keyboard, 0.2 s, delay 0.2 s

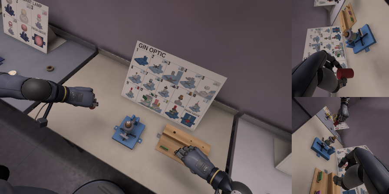R 216 616 144, -15 87 47, -74 -41 53, 13, tips 15 27 125, 15 67 125, 6 43 74, -10 40 66, -22 39 59. L -178 574 349, 4 87 49, -100 0 9, 11, tips 15 -30 124, 15 -68 125, 7 -45 63, -10 -41 57, -22 -42 51. Camera 1647, 10 82 57, 99 -12 0

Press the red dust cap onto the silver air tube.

R> x1 L> d44 r7 s17 e2 x11
